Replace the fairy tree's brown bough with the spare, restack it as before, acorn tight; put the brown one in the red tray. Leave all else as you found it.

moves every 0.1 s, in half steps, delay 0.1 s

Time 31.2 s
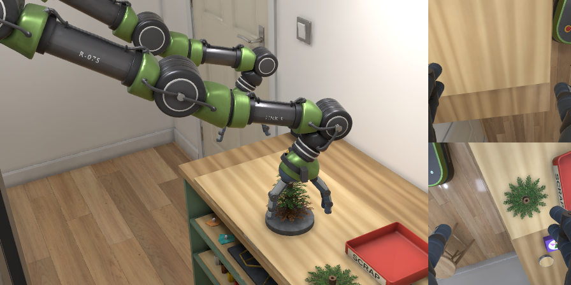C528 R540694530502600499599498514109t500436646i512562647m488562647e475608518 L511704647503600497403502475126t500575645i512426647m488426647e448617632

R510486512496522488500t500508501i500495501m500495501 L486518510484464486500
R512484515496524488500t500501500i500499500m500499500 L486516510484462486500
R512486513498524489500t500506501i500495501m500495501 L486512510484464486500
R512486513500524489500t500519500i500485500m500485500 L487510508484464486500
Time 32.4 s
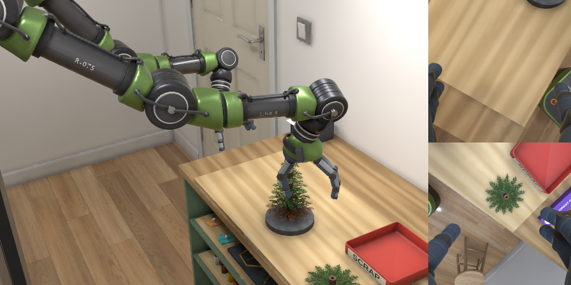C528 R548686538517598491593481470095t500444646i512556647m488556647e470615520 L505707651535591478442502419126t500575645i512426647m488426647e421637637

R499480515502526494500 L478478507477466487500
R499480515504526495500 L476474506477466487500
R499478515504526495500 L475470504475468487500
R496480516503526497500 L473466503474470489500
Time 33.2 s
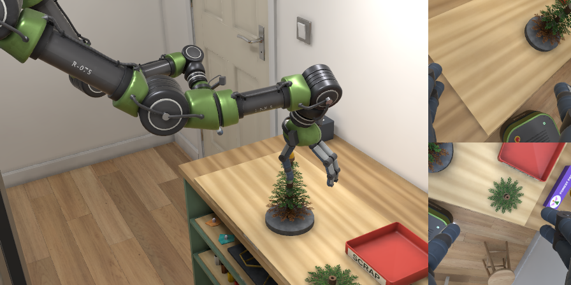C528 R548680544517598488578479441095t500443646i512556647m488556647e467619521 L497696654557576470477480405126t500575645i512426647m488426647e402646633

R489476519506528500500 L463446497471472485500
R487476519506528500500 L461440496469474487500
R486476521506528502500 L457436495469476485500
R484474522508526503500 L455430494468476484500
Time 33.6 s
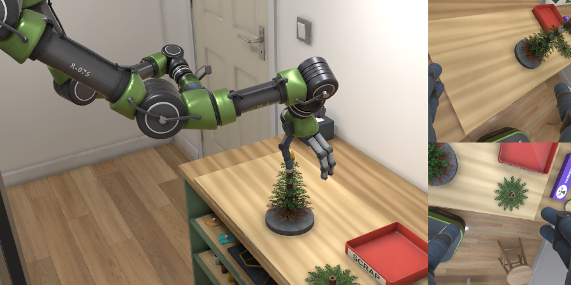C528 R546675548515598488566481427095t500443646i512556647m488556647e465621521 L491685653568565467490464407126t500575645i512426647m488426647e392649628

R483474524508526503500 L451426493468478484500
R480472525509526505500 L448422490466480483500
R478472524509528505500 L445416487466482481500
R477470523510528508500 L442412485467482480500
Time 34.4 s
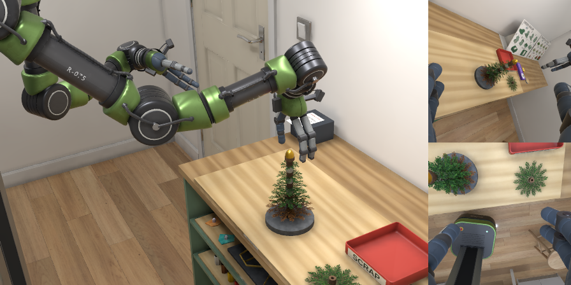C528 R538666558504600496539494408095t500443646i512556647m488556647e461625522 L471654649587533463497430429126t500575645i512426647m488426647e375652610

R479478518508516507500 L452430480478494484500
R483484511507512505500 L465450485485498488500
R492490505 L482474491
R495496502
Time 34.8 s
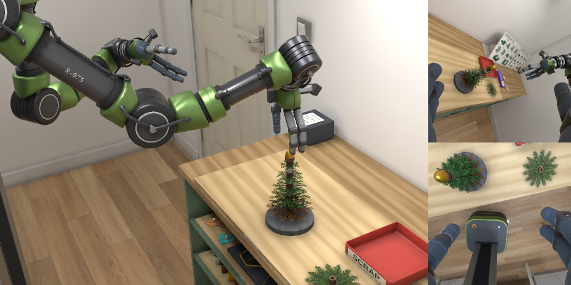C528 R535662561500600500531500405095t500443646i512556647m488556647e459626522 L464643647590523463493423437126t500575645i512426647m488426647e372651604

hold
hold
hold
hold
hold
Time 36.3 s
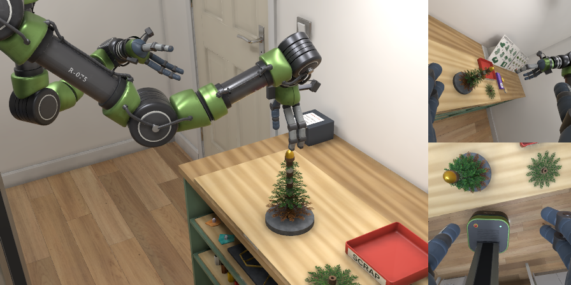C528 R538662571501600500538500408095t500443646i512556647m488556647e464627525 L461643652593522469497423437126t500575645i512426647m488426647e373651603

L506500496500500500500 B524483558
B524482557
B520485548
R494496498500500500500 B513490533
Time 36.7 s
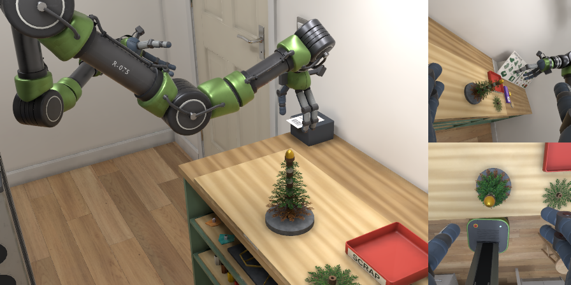C528 R546663591500600500551500414095t500443646i512556647m488556647e479626536 L458643659596523483507423437126t500575645i512426647m488426647e376651598

B505497515
hold
hold
hold
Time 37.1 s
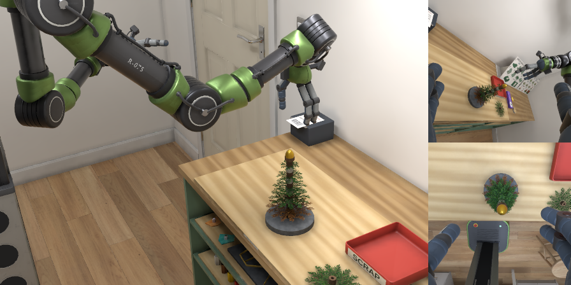C528 R544662595500600500554500416095t500443646i512556647m488556647e481627539 L454643661596522485508423437126t500575645i512426647m488426647e376651597

hold
hold
R503502497
hold
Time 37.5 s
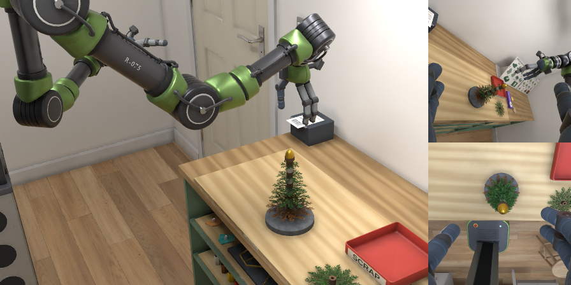C528 R545662595500600500554500416095t500443646i512556647m488556647e481626539 L456643661596522485508423437126t500575645i512426647m488426647e376651598

hold
hold
hold
hold
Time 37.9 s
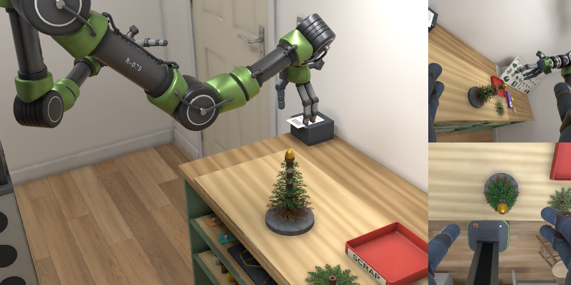C528 R544662595500600500554500416095t500443646i512556647m488556647e481627539 L455643661596522485508423437126t500575645i512426647m488426647e376651597

R499504497500508500500t500503500i500496500m500496500
R499508497500518500500t500511500i500488500m500488500
R496512494500528500500t500511500i500488500m500488500
R494512494500532500500t500511500i500488500m500488500
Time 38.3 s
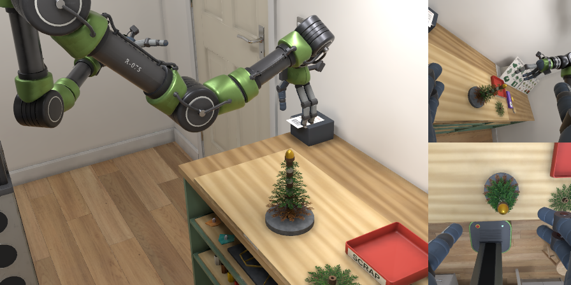C528 R545664595500600499546500411078t500451646i512547647m488547647e480628538 L455643661596522485508423437126t500575645i512426647m488426647e376651597

R494516494500534500500t500511500i500488500m500488500
R495516496501536498500t500512500i500488500m500488500
R495516496501536498500t500512500i500488500m500488500
R495516496501534498500t500512500i500488500m500488500
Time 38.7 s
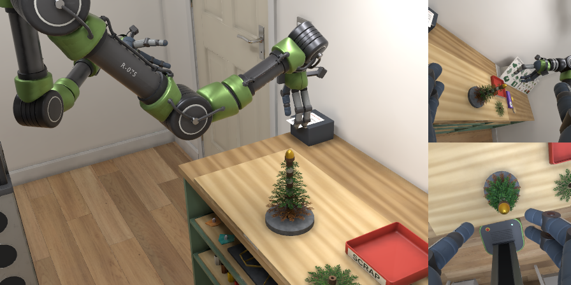C528 R544666595500600500525500403052t500464646i512534647m488534647e476632536 L455643661596522485508423437126t500575645i512426647m488426647e376651597

R496516494500534500500t500504499i500497499m500497499
R495516496502536501500t500515496i500488498m500488498
R493516495502536501500t500503500i500498500m500498500
R493516495500536500500t500514496i500489498m500489498
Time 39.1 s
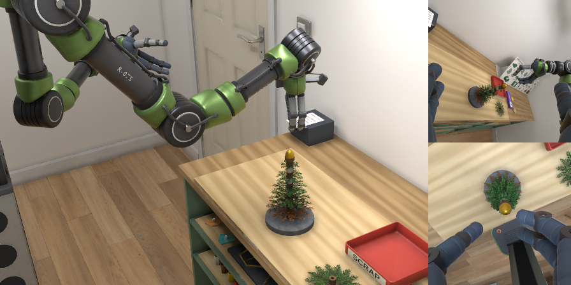C528 R543670594500600500504500400030t500477644i512524646m488524646e472635534 L455643661596522485508423437126t500575645i512426647m488426647e376651597

R496516494501534498500t500498502i500501501m500501501
R496516494501534498500t500497501
R496516494501534498500
R496516494500536500500
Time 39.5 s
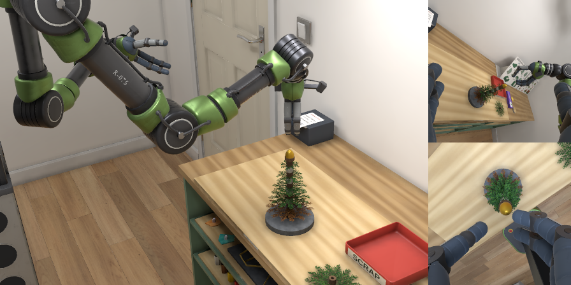C528 R543673593500600500482500402032t500475645i512524646m488524646e468638532 L455643661596522485508423437126t500575645i512426647m488426647e376651597

R495516496500536500500
R495516496500536500500
R495516496500534500500
R496516494500534500500
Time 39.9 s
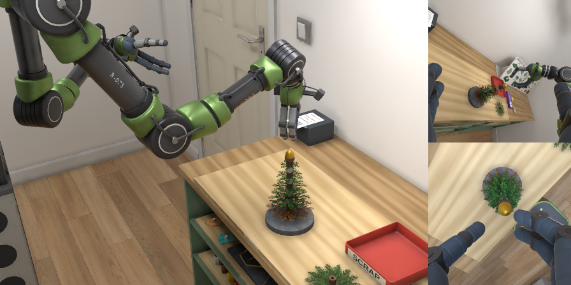C528 R542676593500600500461500408033t500474645i512525647m488525647e464640532 L455643661596522485508423437126t500575645i512426647m488426647e376651597

R496516494500534500500
R494516494501536498500
R495514496501536498500
R495514496501534498500
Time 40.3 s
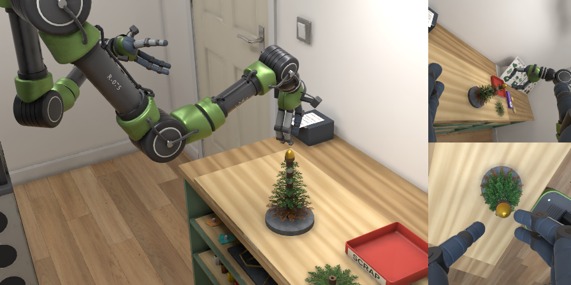C528 R542679592500600500442500419033t500474645i512525647m488525647e461641531 L455643661596522485508423437126t500575645i512426647m488426647e376651597

R495514496500526500500
R497510497500520500500
hold
hold
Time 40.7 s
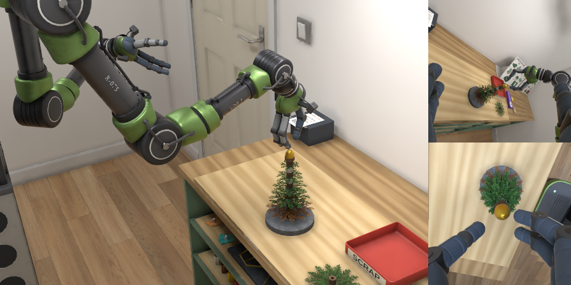C528 R541681592500600501431500428033t500474645i512525647m488525647e459642531 L455643661596522485508423437126t500575645i512426647m488426647e376651597

hold
hold
R498524495498500499500
R496550492t500503500i500496500m500496500
R495564492t500504500i500495500m500495500
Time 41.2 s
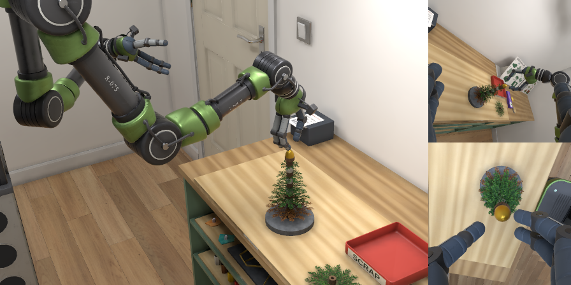C528 R541685592500600500431500428033t500474645i512524647m488524647e459643530 L455643661596522485508423437126t500575645i512426647m488426647e376651597

R498556495t500504500
R499536497t500504500i500495500m500495500
R499518497t500504500i500495500m500495500
Rt500504500i500495500m500495500
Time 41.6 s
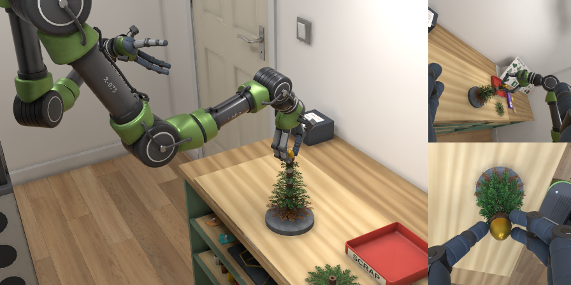C528 R541693591500600499431500428022t500479645i512518647m488518647e458643530 L455643661596522485508423437126t500575645i512426647m488426647e376651597

Rt500504500i500495500m500495500
Rt500499500i500499500m500498500
Rt500503499i500498499m500498499
Rt500506498i500496498m500496498
Rt500509497i500494498m500494498
hold
Rt500509497i500494498m500494498
R500496500
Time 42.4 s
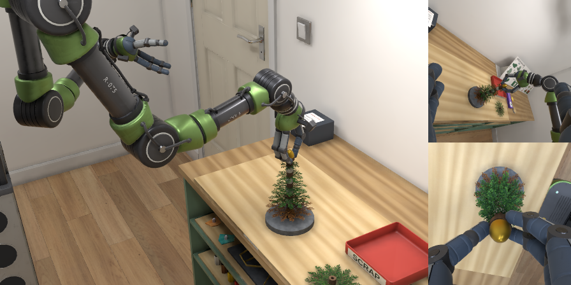C528 R541693591500600499431500428017t500482645i512516646m488516647e458643529 L455643661596522485508423437126t500575645i512426647m488426647e376651597

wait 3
R498500499t500512495i500490496m500490496
R498500499500498500500t500517493i500486495m500486495
R499502497500496500500m500485494
R499502497500492500500t500517493i500486495
R499502497500484500500
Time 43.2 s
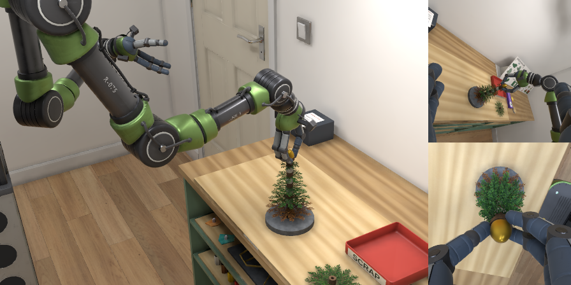C528 R541693591500600499432500427015t500483644i512515646m488515646e458643530 L455643661596522485508423437126t500575645i512426647m488426647e376651597

R498502499500472500500
R498502499500458500500
R499502497500442500500
R499502497502422501500
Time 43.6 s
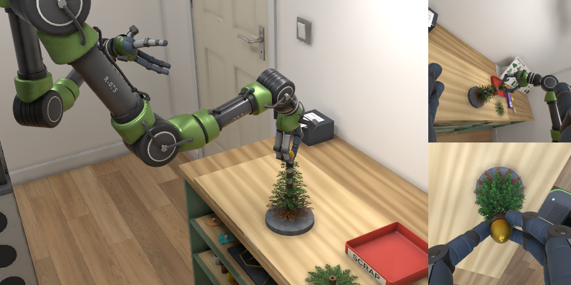C528 R541693591500600499447499415015t500483644i512515646m488515646e460642529 L455643661596522485508423437126t500575645i512426647m488426647e376651598

R499502497502406501500
R499502497502396501500
R497502497500392500500
R497502497500392500500
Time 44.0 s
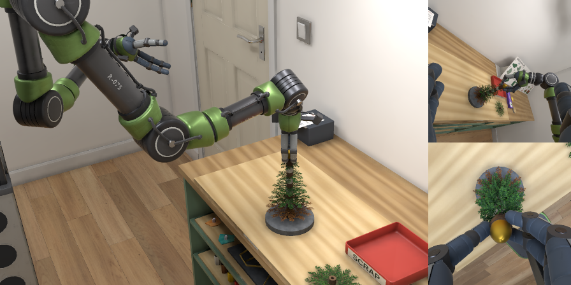C528 R541693591501600499509499400015t500483644i512515646m488515646e467638531 L455643661596522485508423437126t500575645i512426647m488426647e376651598

R499502497500392500500
R499502497501392503500
R499502497501392503500
R499502497499392502500
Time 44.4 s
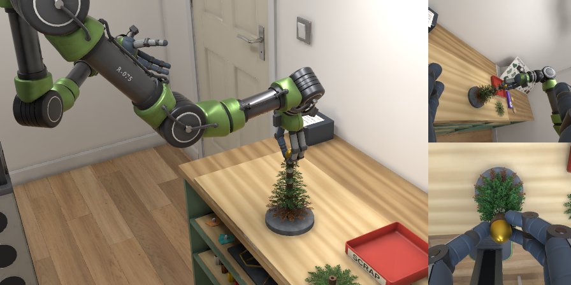C528 R541693591501600500562499422015t500483644i512514646m488515646e477630536 L455643661596522485508423437126t500575645i512426647m488426647e376651598

R499500497499396502500
R499498497499426502500
R499496497499460502500
R499496497
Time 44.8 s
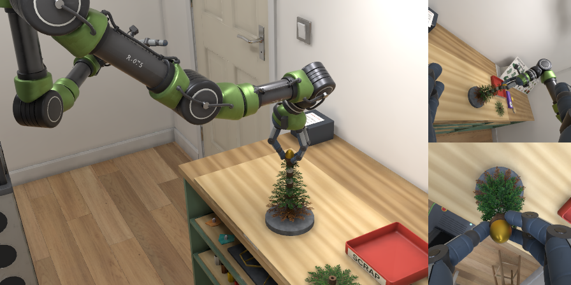C528 R541693591500600500594500466015t500483644i512514646m488515646e484623542 L455643661596522485508423437126t500575645i512426647m488426647e376651597

R499496497500496500500
hold
R499496497
hold
Rt500513495i500490496m500489496
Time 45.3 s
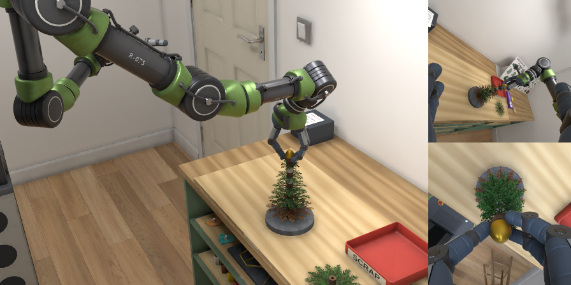C528 R541693591500600500595500469015t500482645i512515646m488515646e484623542 L455643661596522485508423437126t500575645i512426647m488426647e376651597

Rt500504499i500496499m500496499
R499496497500506500500t500499500i500501500m500501500
R499496497500544500500t500498500i500502500m500502500
R498498499500586500500t500497500i500504500m500503500
R498498499500618500500i500503500
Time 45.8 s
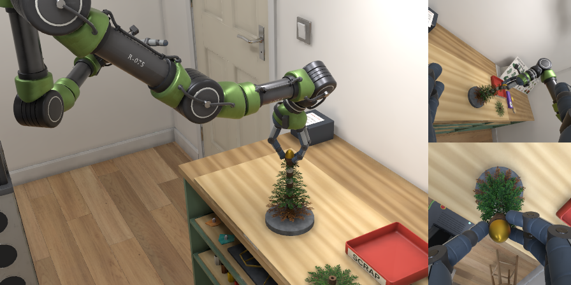C528 R541693591501600500585499448021t500479645i512517646m488517646e481626539 L455643661596522485508423437126t500575645i512426647m488426647e376651597

R496498499500628500500t500500499
R497498497502630501500
R497500497503630499500t500502500
R498500499501632498500t500501500i500501500m500501500
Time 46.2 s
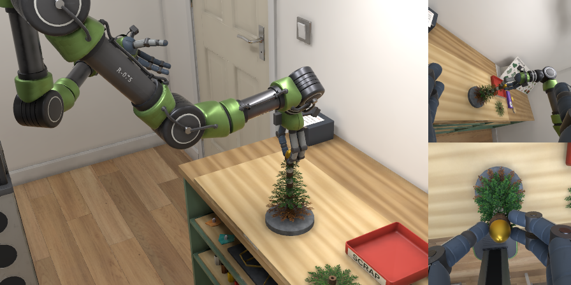C528 R541693591500600499522499403023t500479644i512519646m488519646e470637532 L455643661596522485508423437126t500575645i512426647m488426647e376651597

R498500499501632498500i500502500m500502500
R498498499501632498500
R498498499503622499500t500503501i500496500m500496500
R497498501503584499500t500498501
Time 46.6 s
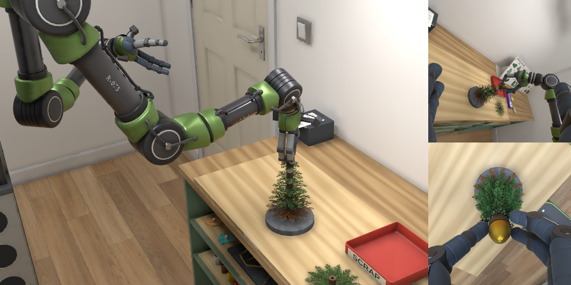C528 R541693591500600499445499416023t500479645i512520647m488520647e459642529 L455643661596522485508423437126t500575645i512426647m488426647e376651597

R498498499503542499500
Rt500501500i500499500m500499500
R498498499500494500500t500505499i500498499m500498499
R498498499498456499500t500509497i500496498m500495498
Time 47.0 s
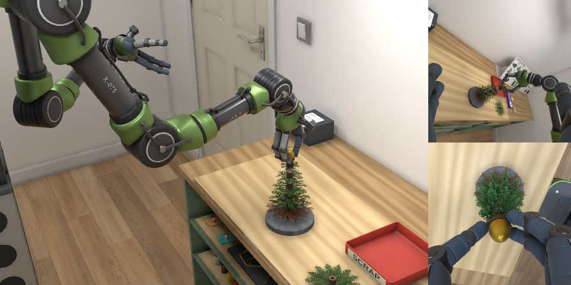C528 R541693591500600500432500427021t500479646i512517647m488517647e458643529 L455643661596522485508423437126t500575645i512426647m488426647e376651597

R498498499498412499500t500509497i500494498m500494498
R498498499500382500500i500493498m500494498
R498498499502370501500
R499498497502370501500
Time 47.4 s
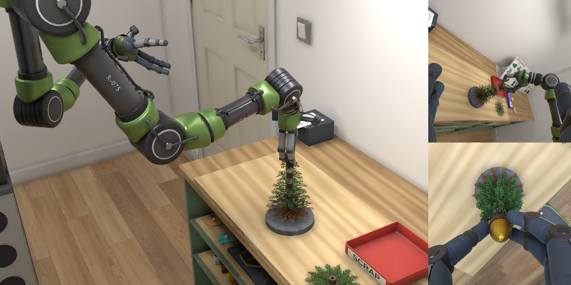C528 R541693591500600498486498401018t500481645i512516646m488516646e464640530 L455643661596522485508423437126t500575645i512426647m488426647e376651597

R499498497502370501500
R499498497502368501500
R498498499501368503500
R499498497499368502500
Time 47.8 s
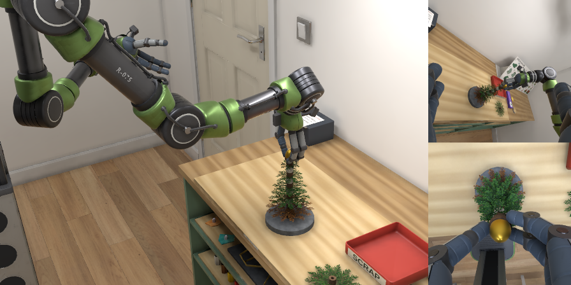C528 R541693591501600500562499422018t500481645i512516646m488516646e476632535 L455643661596522486508423437126t500575645i512426647m488426647e376651597

R499496497499376502500
R497496497499414502500
Rt500506498i500495498m500496499
R499498497500486500500t500502500i500498500m500499500
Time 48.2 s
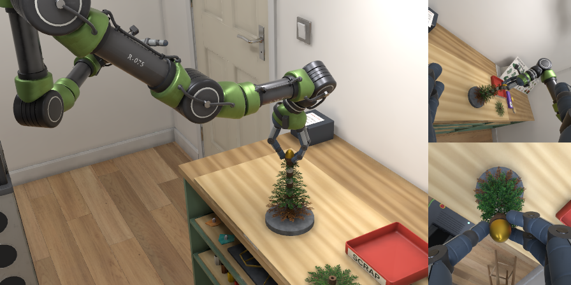C528 R541693591500600500595500469018t500481645i512516646m488516646e484623542 L455643661596522485508423437126t500575645i512426647m488426647e376651597

R499498497500504500500t500499500i500501500m500501500
R499498497500544500500t500498500i500502500m500502500
R499498497498588499500t500498500i500503500m500502500
R498500499500618500500i500502500
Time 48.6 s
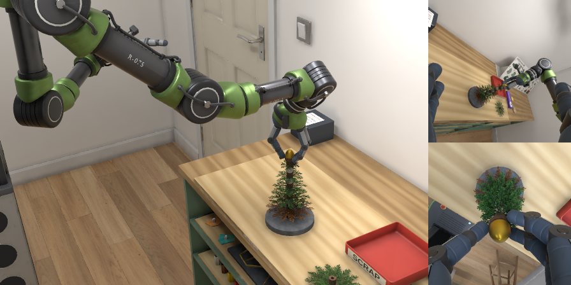C528 R541693591501600499580499440023t500478645i512518647m488518646e481626539 L455643661596522485508423437126t500575645i512426647m488426647e376651597

R498498499500628500500
R496498499502632501500t500501500
R497498497503632499500i500502500m500502500
R496500499501632498500
